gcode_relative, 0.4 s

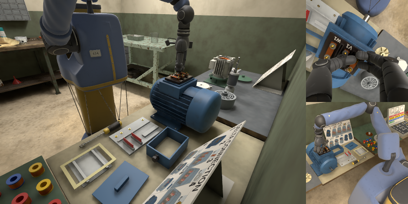R 644 209 266, 0 0 -100, -59 80 0, 0, tips 0 -13 159, 15 6 158, -15 11 161. Camera 1155 -418 534, -65 57 -51, 65 76 2

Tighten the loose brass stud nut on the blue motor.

G91 G1 X-0.6 Y5.3 Z-0.2 A-0.4 B0.1 C-41.6 S0.1
